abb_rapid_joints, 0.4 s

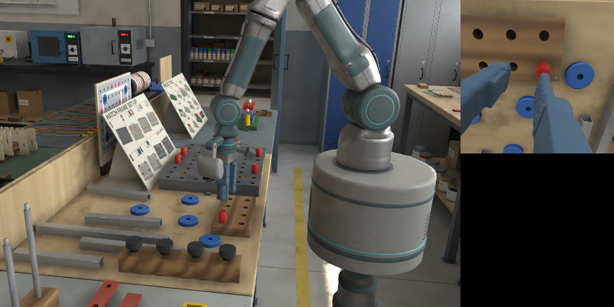R joints -35 30 129 -2 21 35, 368 236 104, 1 -1 -100, -4 100 -1, 34. Torso joints 254. Base. Camera -126 1266 598, 40 -86 -31, -90 -43 2
MoveAbsJ [-35.4,30.4,128.7,-2.3,20.9,35.2], vmax, fine, tool0;
g_MoveTo 34.3;
Set_torso [253.8];
Set_base [0.0,0.0,0.0];

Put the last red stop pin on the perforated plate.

MoveAbsJ [-38.1,32.8,126.6,-0.3,20.3,36.0], vmax, fine, tool0;
Set_base [0.0,0.1,0.0];
